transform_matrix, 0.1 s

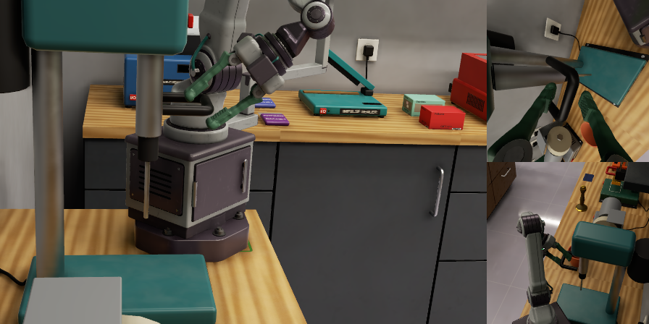R 166 -187 337, -54 -55 -64, 46 45 -77, 40. Camera 844 -1050 615, -54 78 -32, 81 59 7
matrix: -0.709 0.456 -0.538 0.166 0.705 0.453 -0.546 -0.187 -0.005 -0.766 -0.642 0.337; gripper: 0.040

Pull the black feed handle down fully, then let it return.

matrix: -0.709 0.456 -0.537 0.170 0.705 0.453 -0.546 -0.183 -0.006 -0.766 -0.643 0.342; gripper: 0.060
